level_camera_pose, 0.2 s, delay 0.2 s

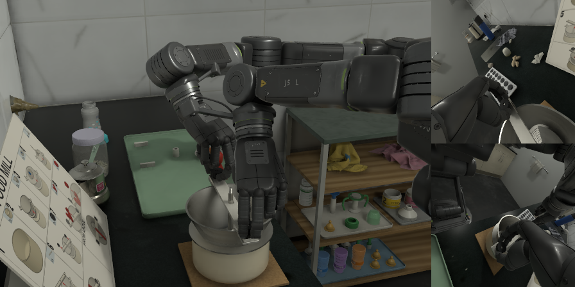R -3 437 844, 0 100 0, 73 0 -68, 18, tips 15 30 124, 23 64 125, 6 64 125, -10 40 63, -21 39 57. L 47 436 654, 0 100 0, -7 0 100, 19, tips 16 -29 124, 24 -63 125, 6 -64 125, -10 -40 62, -21 -40 56. Base. Camera 589, 0 41 91, 100 1 0
R499609461500600500573500432018t500500500i500500500m500500500r500500500l500500500 L512609414500600500493500600019t500500500i500500500m500500500r500500500l500500500 B500500500

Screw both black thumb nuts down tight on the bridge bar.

R499609461500600500510500401004t501512496i499495499m500494498r500500495l500500497 L512609413500600500560500580004t500493498i500503499m500504499r500500496l500500498
